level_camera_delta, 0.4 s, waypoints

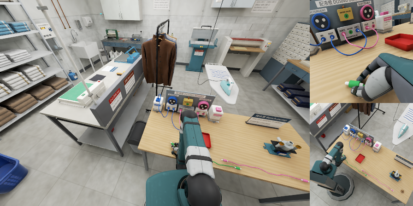R 170 913 413, -48 61 63, 80 1 59, 6, tips 16 31 124, 16 59 125, 7 44 68. Base. Camera 1726, 0 69 72, 100 0 0

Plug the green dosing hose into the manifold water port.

R502502506510504506494t500507499i500498499m500500500 B500500500
